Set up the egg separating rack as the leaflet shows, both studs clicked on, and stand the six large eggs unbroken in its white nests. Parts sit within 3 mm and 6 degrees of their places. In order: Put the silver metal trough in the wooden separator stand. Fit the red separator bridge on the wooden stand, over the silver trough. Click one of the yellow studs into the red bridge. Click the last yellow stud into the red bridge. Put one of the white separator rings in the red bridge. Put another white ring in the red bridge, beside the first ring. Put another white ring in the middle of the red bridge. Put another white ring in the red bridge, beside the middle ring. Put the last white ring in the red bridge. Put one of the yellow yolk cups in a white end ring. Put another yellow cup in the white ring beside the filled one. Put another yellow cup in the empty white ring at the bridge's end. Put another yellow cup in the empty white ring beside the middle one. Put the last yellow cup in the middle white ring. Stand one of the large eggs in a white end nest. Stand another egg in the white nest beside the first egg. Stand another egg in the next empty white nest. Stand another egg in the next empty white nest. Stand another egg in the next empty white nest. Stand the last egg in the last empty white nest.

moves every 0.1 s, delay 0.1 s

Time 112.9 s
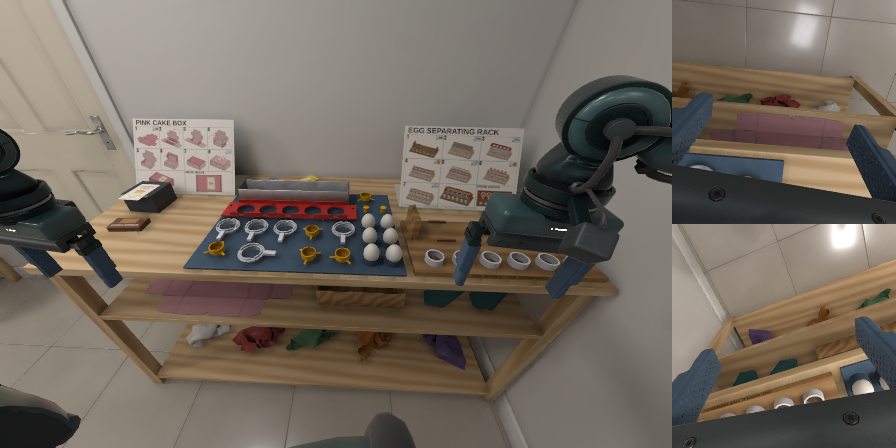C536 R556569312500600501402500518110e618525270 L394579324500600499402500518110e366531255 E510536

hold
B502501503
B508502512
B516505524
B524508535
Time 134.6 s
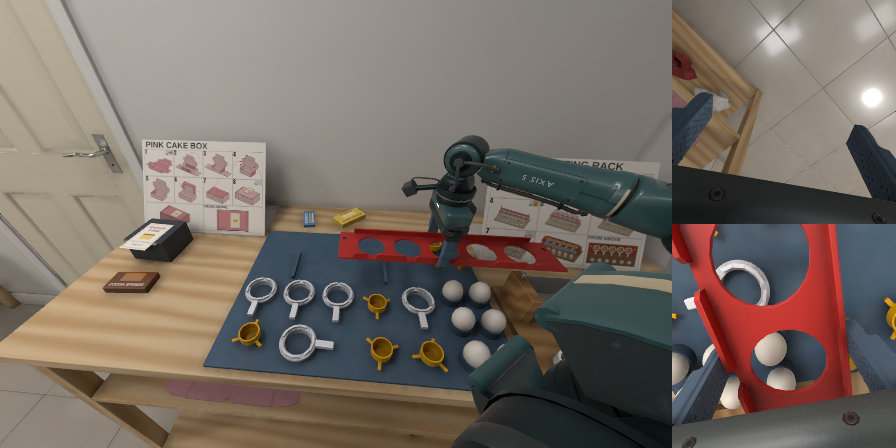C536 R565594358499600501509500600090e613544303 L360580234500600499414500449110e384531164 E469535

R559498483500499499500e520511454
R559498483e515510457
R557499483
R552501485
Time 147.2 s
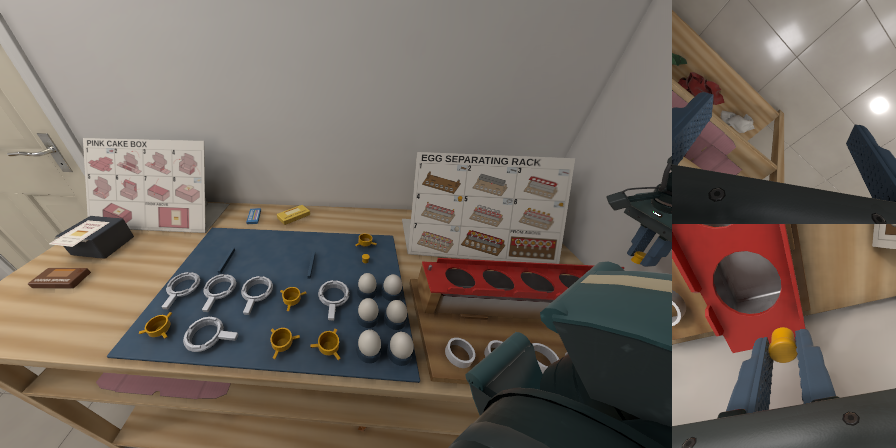C536 R662592347519598498508500600020e621547281 L360579234500600499414500449110e383531164 E469535

R509507499
hold
hold
hold
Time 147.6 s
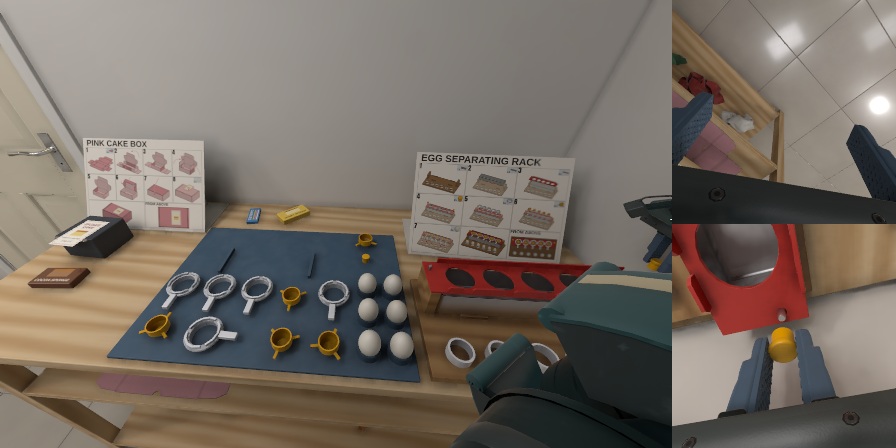C536 R666594347520598499508500600020e621547281 L360579234500600499414500449110e384531164 E469535

hold
hold
hold
R499500501
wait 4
R500501500
R501507499
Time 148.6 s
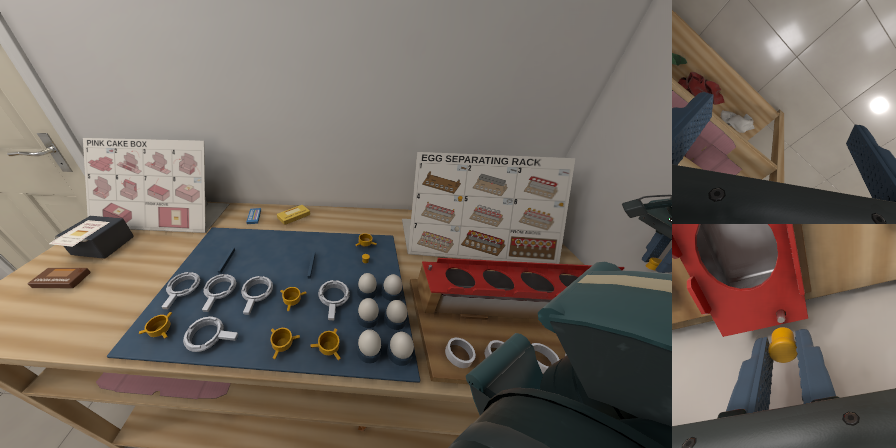C536 R666594347520598499508500600020e620547281 L360579234500600499414500449110e384531164 E469535

R501513499
R501514499
R501513499
R501511500
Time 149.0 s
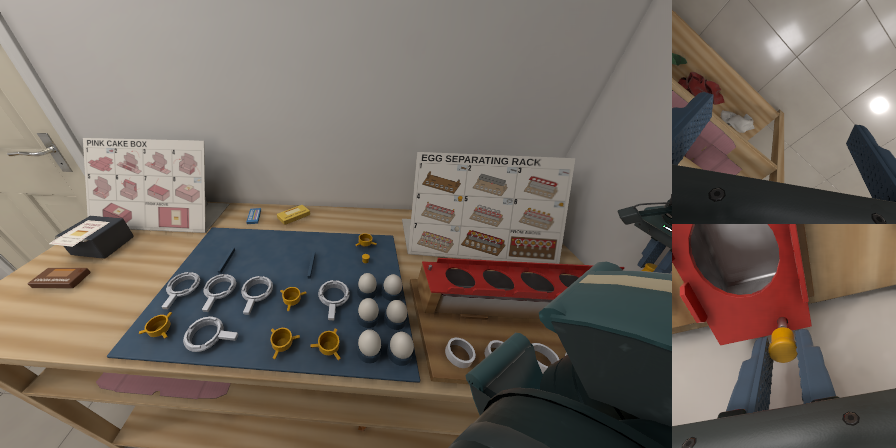C536 R666599346520598498507500600020e621547281 L360579234500600499414500449110e383531164 E469535

R500508500
hold
hold
hold
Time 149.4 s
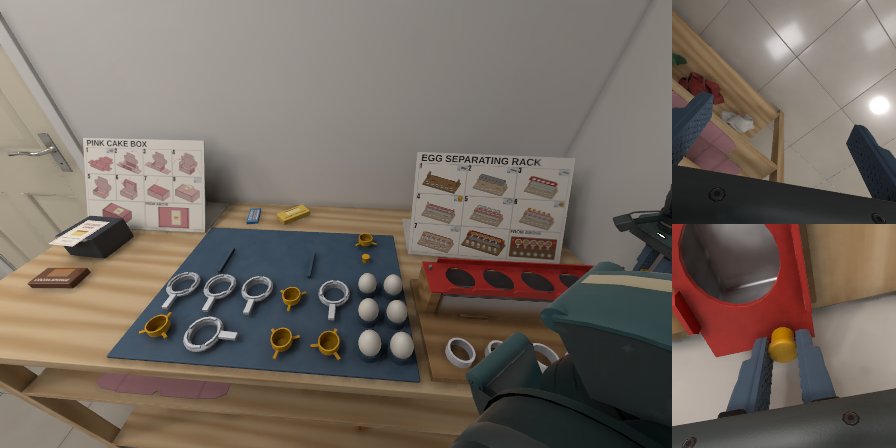C536 R666602346520598499507500600020e621548281 L360579234500600499414500449110e384531164 E469535

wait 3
R501500499
hold
hold
R501505499
R501510499
R501512499e500506502
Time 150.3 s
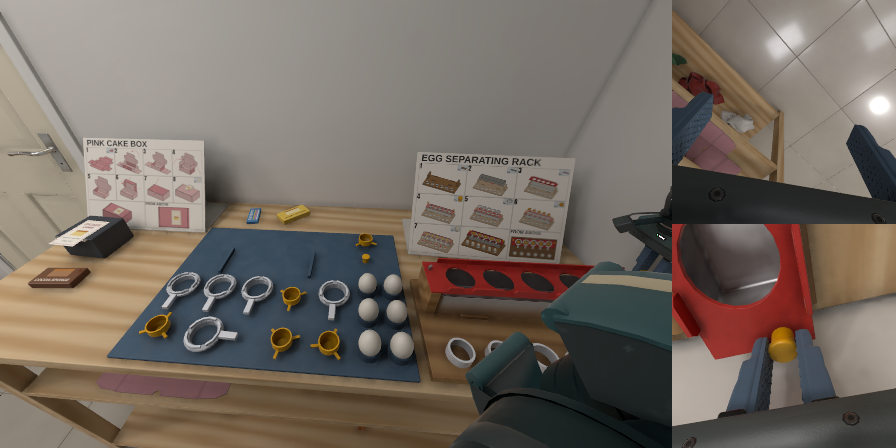C536 R666604347520598499507499600020e621548281 L360579234500600499414500449110e384531164 E469535

R501515499
R501516499
R501514498
R501508498
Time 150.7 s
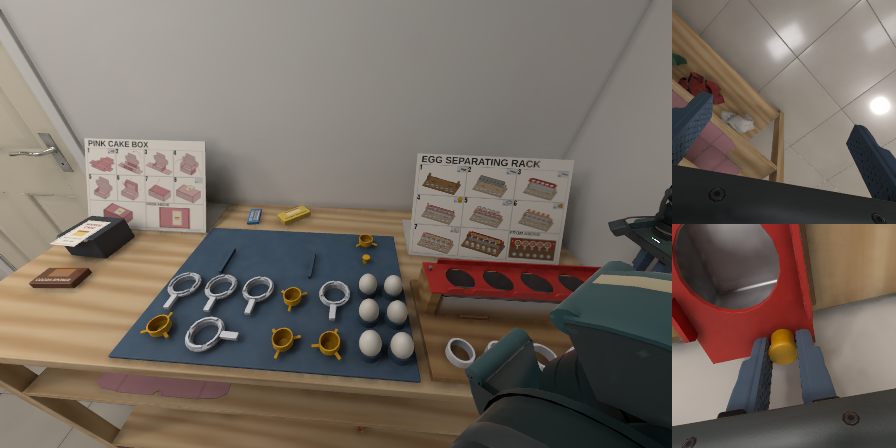C535 R666605347521598500507499600020e621549281 L360580234500600500414500449110e384531164 E469535

R501503498
R501498499
R501495499
R501494499
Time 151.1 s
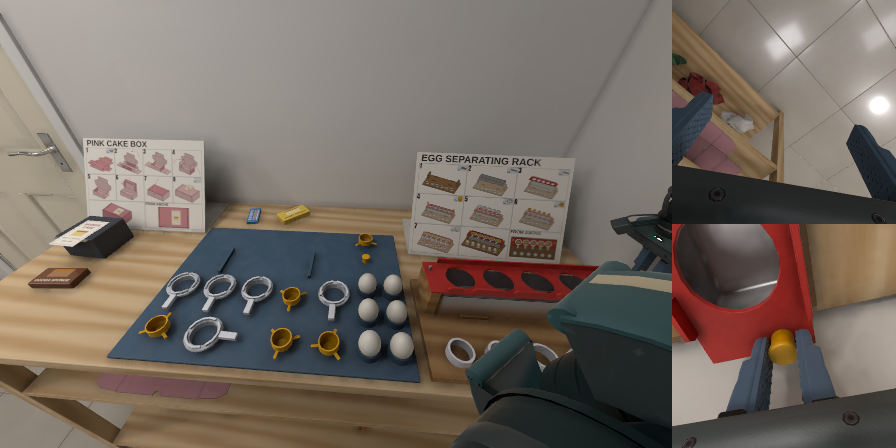C536 R666604346519598499507500600020e620549280 L360579233500600499414500449110e383531163 E469535

hold
hold
R501494500
R499499499500500500500
hold
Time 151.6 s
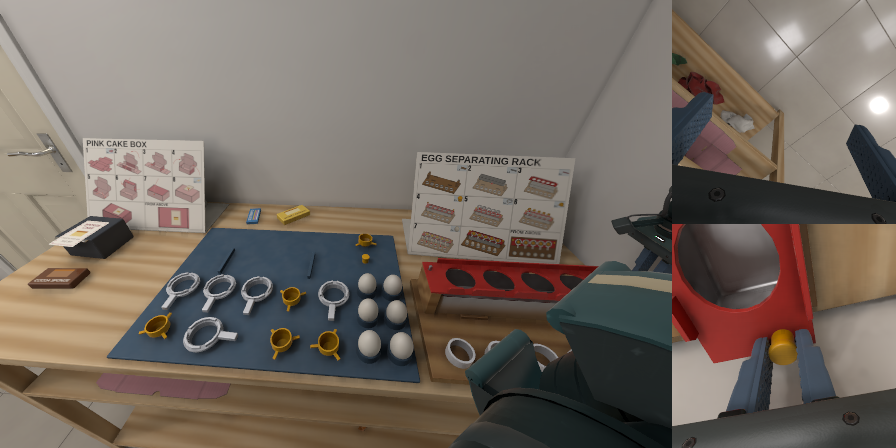C536 R666604346519598499508500600020e620549280 L360579234500600499414500449110e383531163 E469535

hold
hold
R500499500500500500500
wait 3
R500499500500500500511
hold
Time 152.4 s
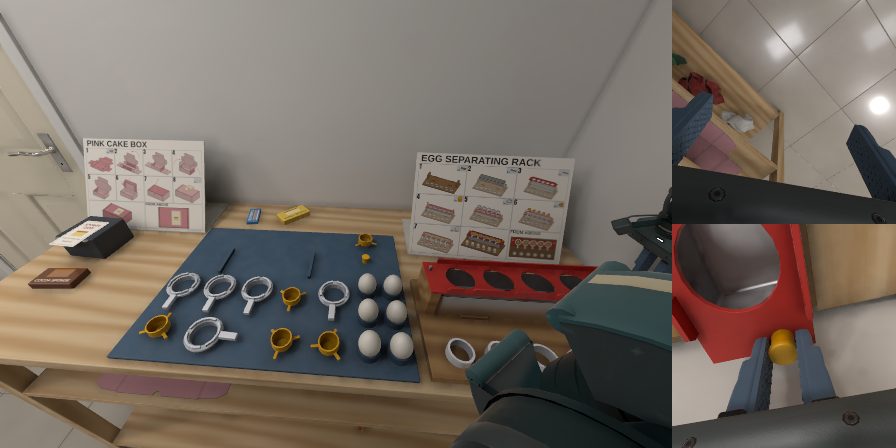C536 R666604346519598499508500600021e620549280 L360580234500600499414500449110e383531164 E469535

hold
hold
hold
R500494500
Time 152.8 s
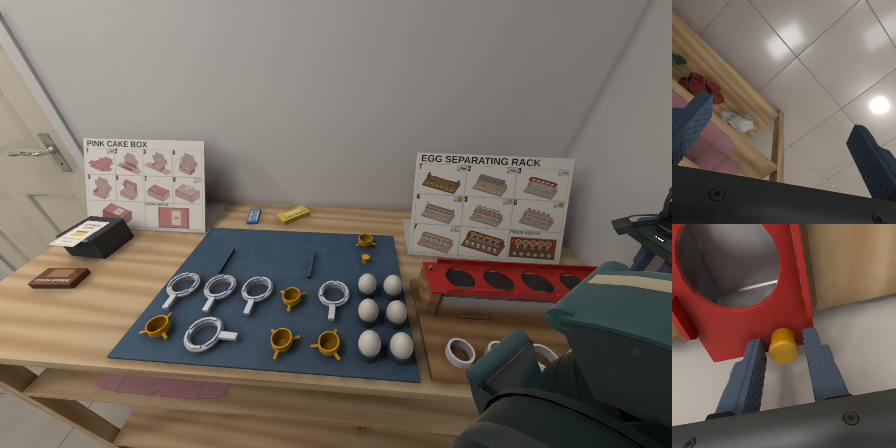C536 R666604346519598499508500600031e621549280 L360580234500600499414500449110e384531164 E469535

R500483500500500500505
R487477504
R469479509
R453485512499500501500e500500496
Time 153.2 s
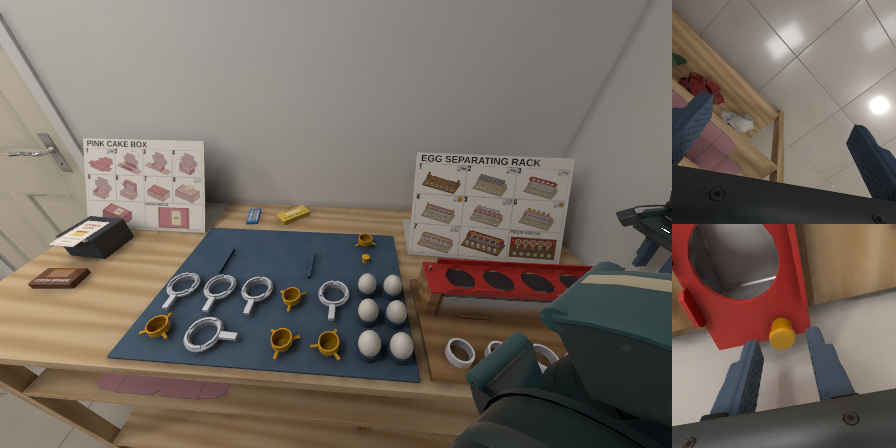C536 R662597348519598499508499600036e621547279 L360580234500600499414500449110e383531164 E469535

R443491514e500502502
R438495516500500502500e499501506
R436498516500500503500e498501510
R436500516500500504500e497501514
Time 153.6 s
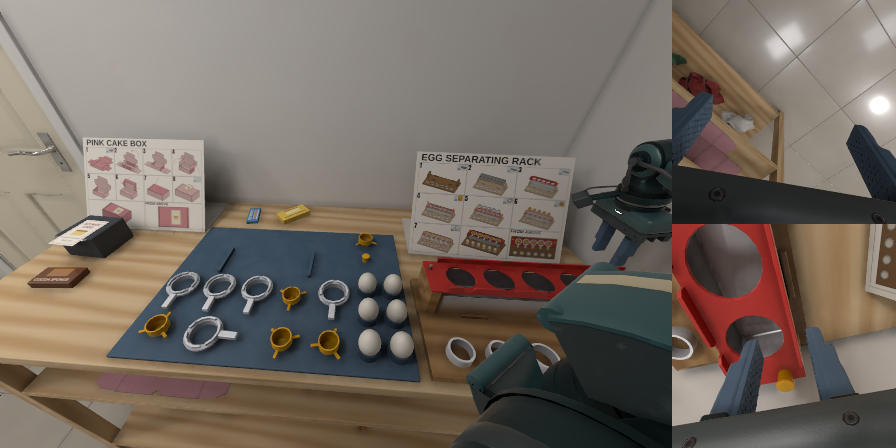C536 R633593355517598499508500600036e620547281 L360580234500600499414500449110e384531164 E469535

R436501517500500504500e496499519
R435501517500500504500e494497523
R436501516500500504500e492498527
R437502516500500504500e490497529
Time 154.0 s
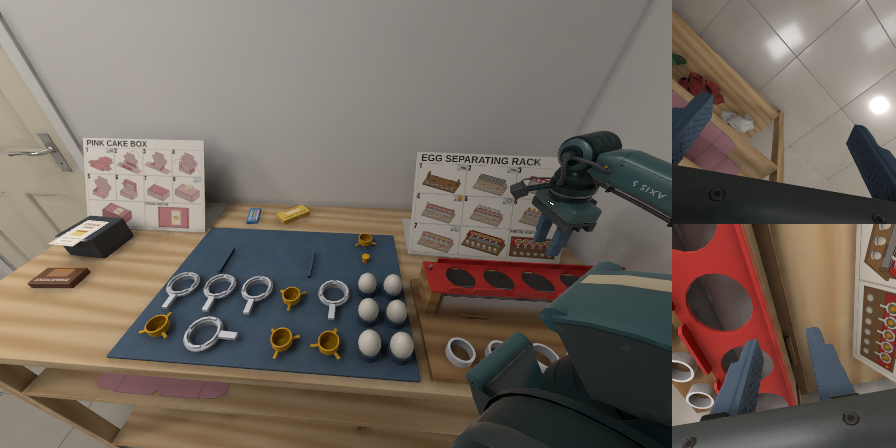C536 R608593361513599499508500600036e618546291 L360579234500600499414500449110e384531164 E469535

R436502516500500504500e487496532
R437502516500500503500
R438504516500500503500
R437505516500500503500
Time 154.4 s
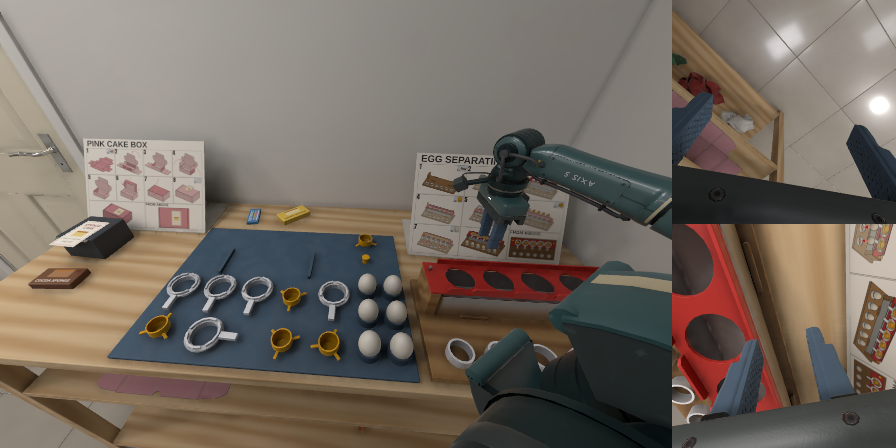C536 R580594369509600499508500600036e611544306 L360580234500600499414500449110e384531164 E469535

R437505516500500504500
R437506516501500504500
R438508516501500503500
R438511516500500503500
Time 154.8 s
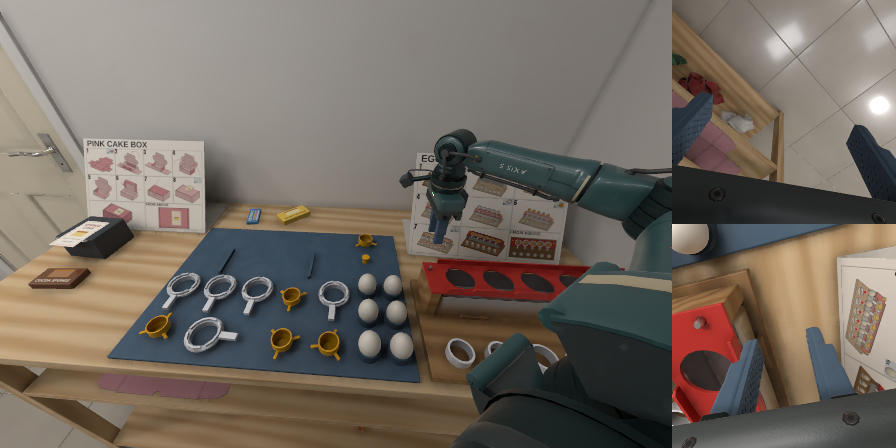C536 R552597376504600500508500600036e598542323 L360580234500600499414500449110e384531164 E469535

R439514516500500503500
R445518514e461500526
R451523512501500502500
R466524510
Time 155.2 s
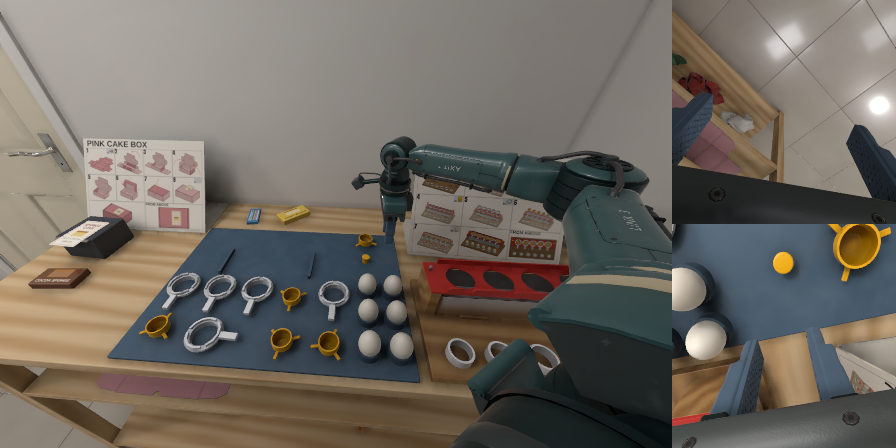C536 R524605383500600500508500600036e580543335 L360579234500600499414500449110e384531164 E469535

R483522505
R494515502
R499506501
hold
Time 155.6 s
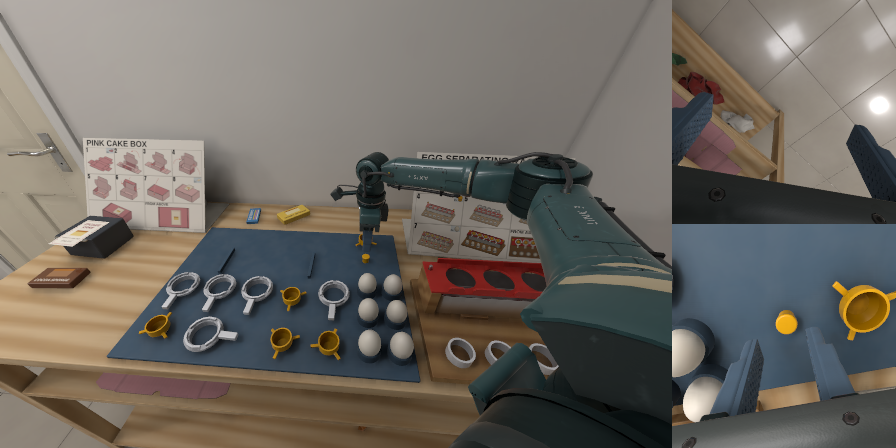C536 R519611385500600500508500600036e576545338 L360579234500600499414500449110e383531164 E469535

hold
hold
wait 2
R501500500
hold
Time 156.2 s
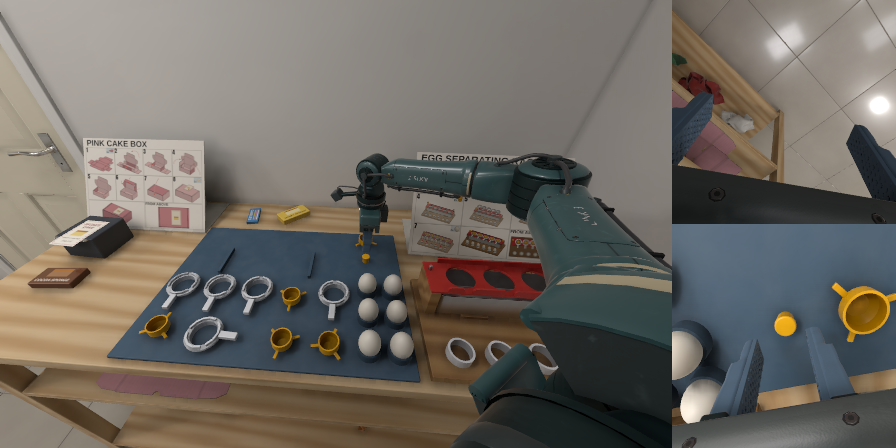C536 R519611385500600500508500600036e576545337 L360579234500600499414500449110e384531164 E469535

hold
R500501500
R501507500
R502515500
R502522501
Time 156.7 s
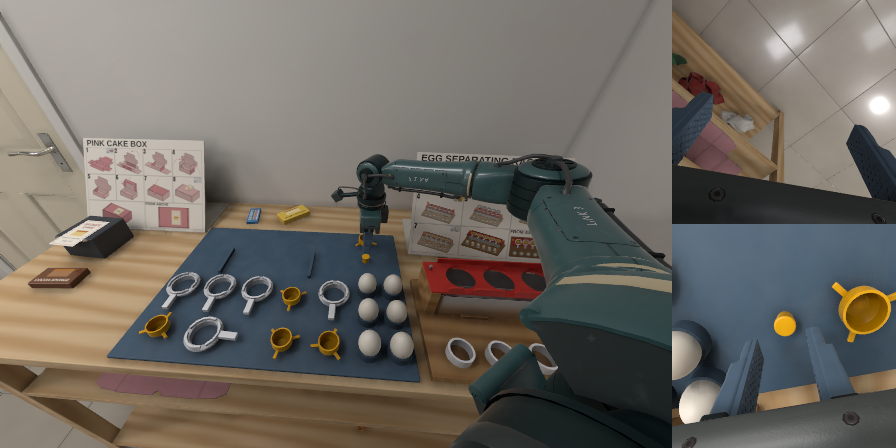C536 R520615385500600500508500600036e576546337 L360579234500600499414500449110e384531164 E469535

R501526501
R500521500
R500514499
R500508500
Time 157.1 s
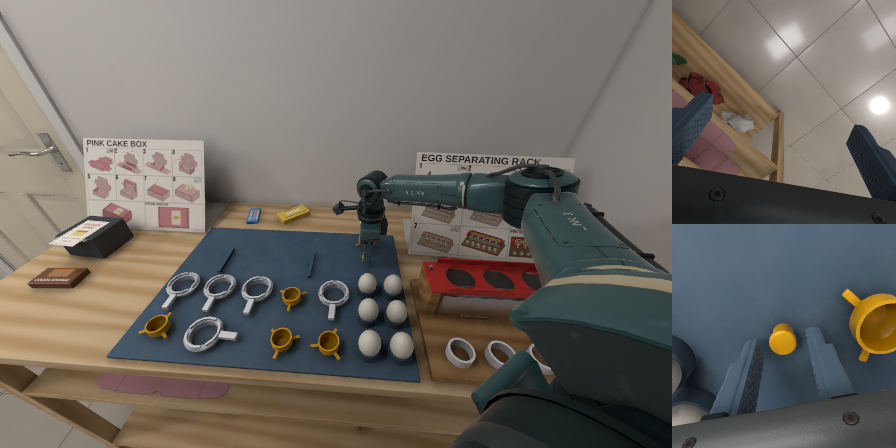C536 R520623385500600500508500600036e575549338 L360579234500600499414500449110e384531164 E469535

R500504500
R500502500
hold
hold
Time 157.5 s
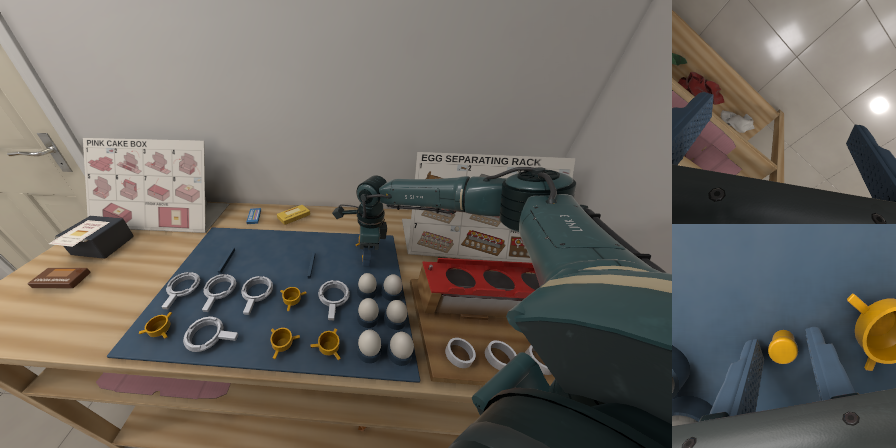C536 R520625385500600500508500600036e575550338 L360579234500600499414500449110e384531164 E469535

R500499500500500500474
hold
R500500500
hold
hold
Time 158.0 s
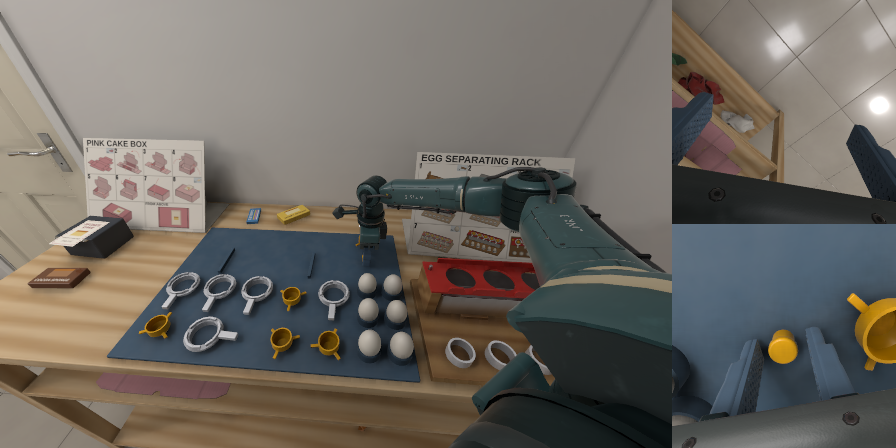C536 R520625385500600500508500600036e575550338 L360579234500600499414500449110e384531164 E469535

hold
hold
hold
hold
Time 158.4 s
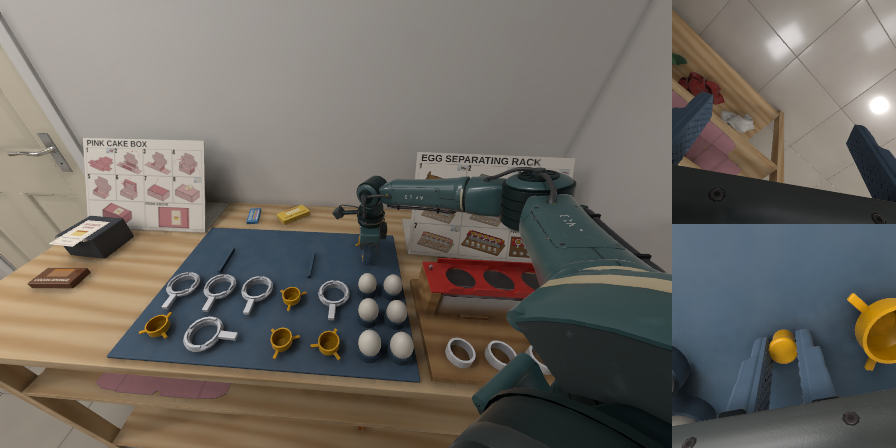C536 R520625385500600500508500600020e575550338 L360579234500600499414500449110e384531164 E469535

hold
R500492500
R500483500
R502471498
R505462495
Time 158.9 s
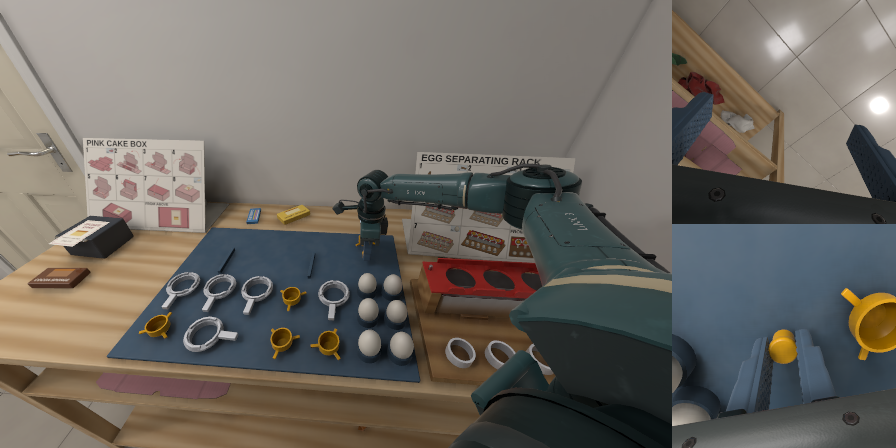C536 R520618385500600500508500600020e577547337 L360579234500600499414500449110e384531164 E469535

R512454490
R519451483e525482486
R529458475
R536467469
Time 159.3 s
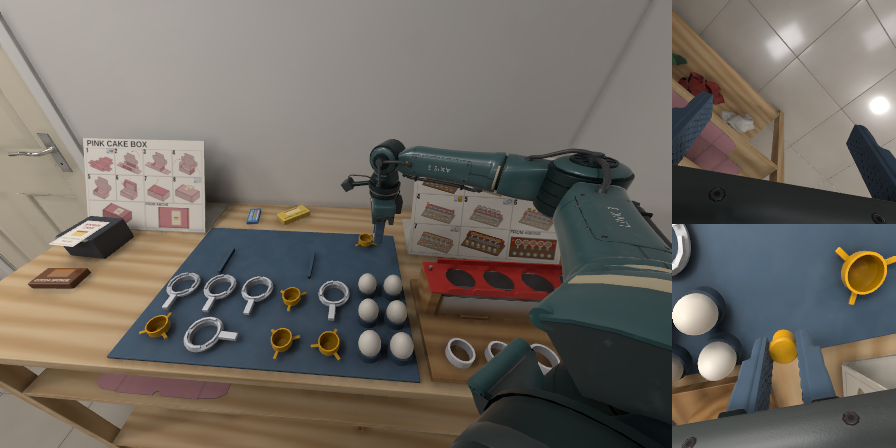C536 R529598377500600501508499600020e588541331 L360580234500600499414500449110e384531164 E469535

R540478465
R543486462
R540495465
R535501470
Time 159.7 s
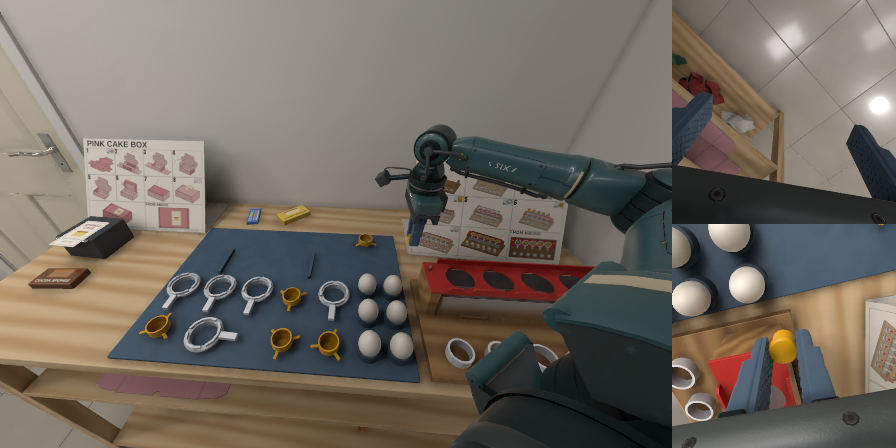C536 R546591362499600501508499600020e605543315 L360580234500600499414500449110e383531164 E469535

R523508480
R512512489
R504509496
R501503499
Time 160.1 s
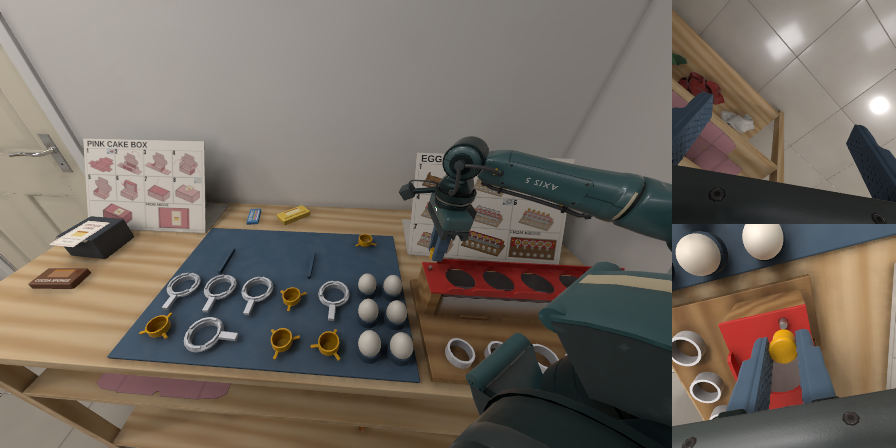C536 R553595356500600500508500600020e610544308 L360580234500600499414500449110e384531164 E469535

hold
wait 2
R500501500
R500506500
R500512500
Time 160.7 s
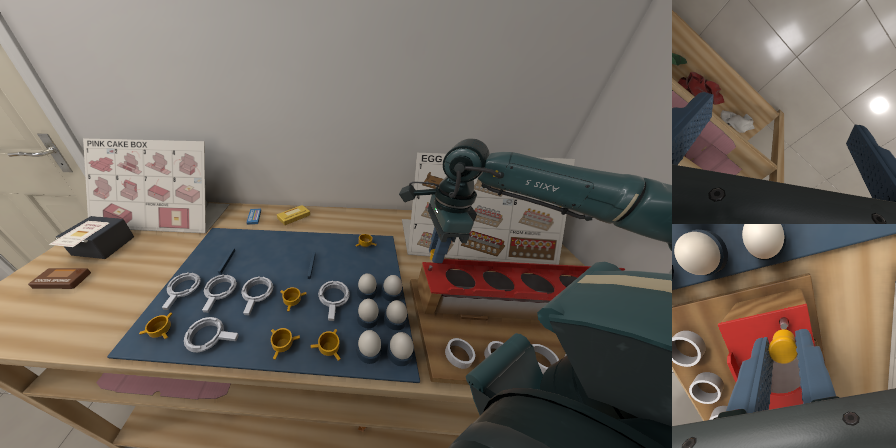C536 R553596356500600500508500600020e610544308 L360580234500600499414500449110e384531164 E469535

R500514501
R500512500
R499509500
R500507500
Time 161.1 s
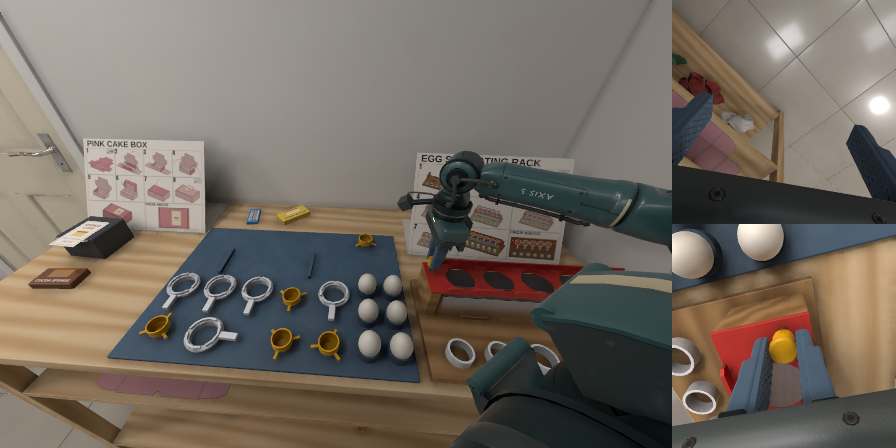C536 R553601356500600500508500600020e610544308 L360580234500600499414500449110e384531164 E469535

R500504500
hold
hold
R500504500
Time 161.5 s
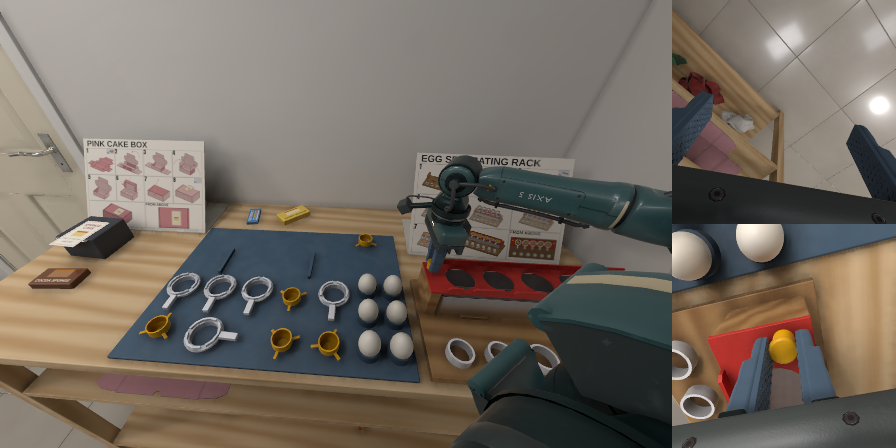C536 R553602356500600500508500600020e610544308 L360580234500600499414500449110e384531164 E469535

R500509500
R500510500
R501510500
R501511500
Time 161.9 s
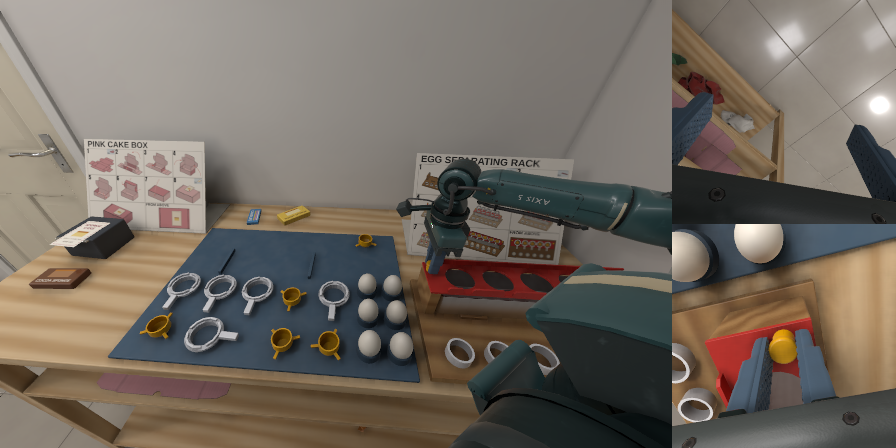C535 R553604356500600501508499600020e610544308 L360580234500600500414500449110e384531164 E469535

R501509500
R501506500
R501503500
R501500500
R501498500
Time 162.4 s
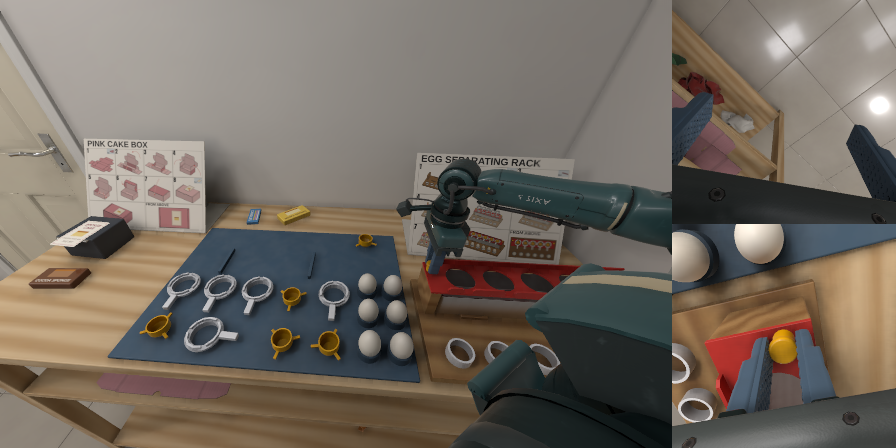C536 R553604356500600500508500600020e610544308 L360580234500600499414500449110e384531164 E469535

R501497500
hold
hold
R500500500
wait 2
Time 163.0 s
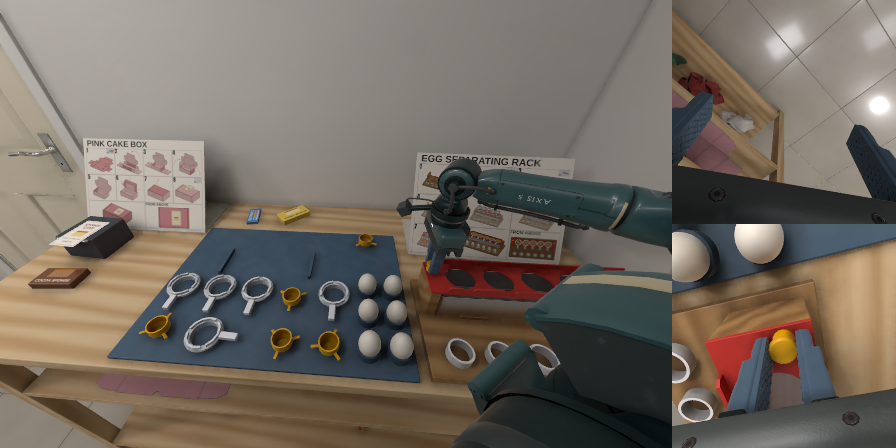C536 R553604356500600500508500600020e610544308 L360580234500600499414500449110e384531164 E469535

hold
R500500500500500500511
hold
hold
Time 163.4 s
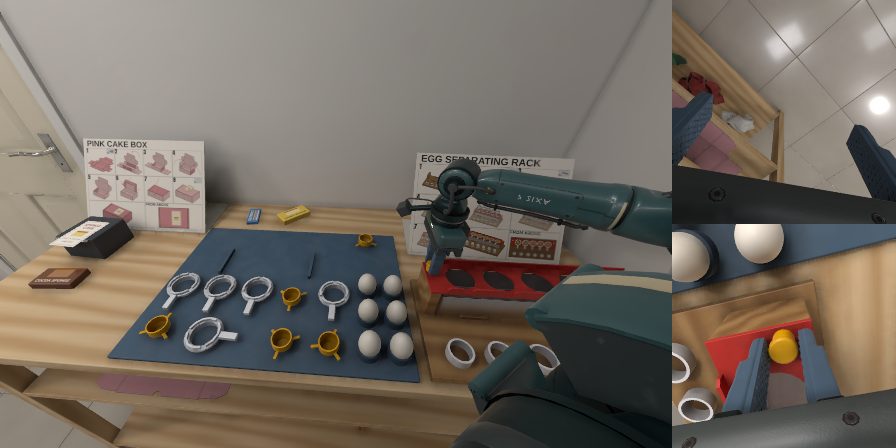C536 R553604356500600500508500600031e610544308 L360580234500600499414500449110e384531164 E469535

hold
R500496500
R501487500
R495480500500502500500
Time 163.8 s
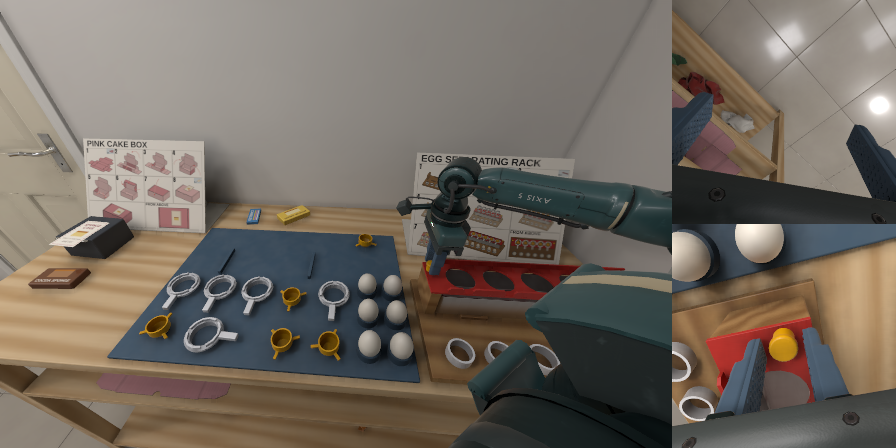C536 R553601356500600500508500600031e610544307 L360580234500600499414500449110e384531164 E469535

R479478499500507500500
R466481498500514500500
R463489498500525499500
R464496498499533499500
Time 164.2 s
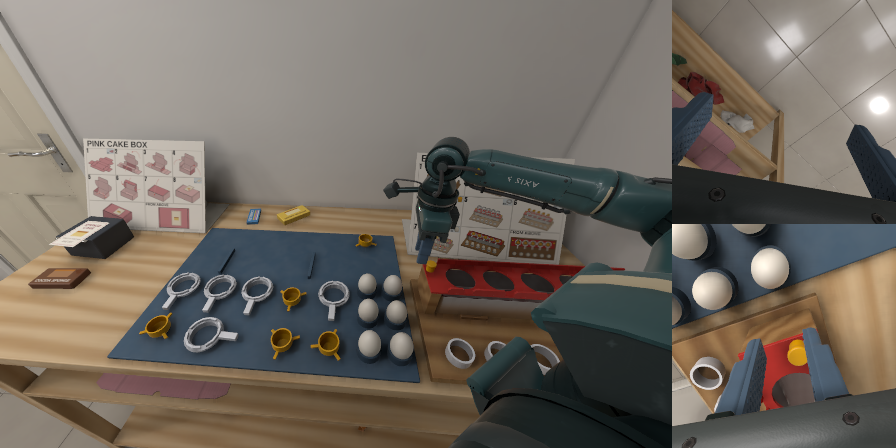C536 R540593355500600501531499595031e604543316 L360580234500600499414500449110e384531164 E469535

R465500498499535500500
R465501498500536500500
R465502498501536500500
R465504499501535500500e475496520
